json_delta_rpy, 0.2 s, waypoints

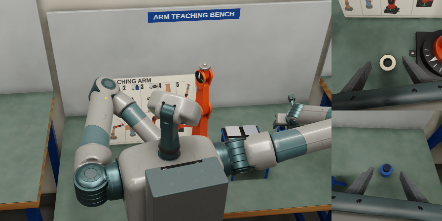R 449 -662 779, 57 -21 -79, -33 -94 0, 77. L 372 -45 756, 54 3 -84, 6 -100 0, 90. Base. Camera -859 260 2114, 74 -20 -64, -26 -97 1

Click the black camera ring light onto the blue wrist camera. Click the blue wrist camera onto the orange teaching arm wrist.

{"right": {"position": {"x": 17.6, "y": -4.7, "z": -32.6}}, "left": {"position": {"x": 7.2, "y": -1.0, "z": -20.8}, "rotation": {"roll": 0.0, "pitch": 0.1, "yaw": 0.0}}}
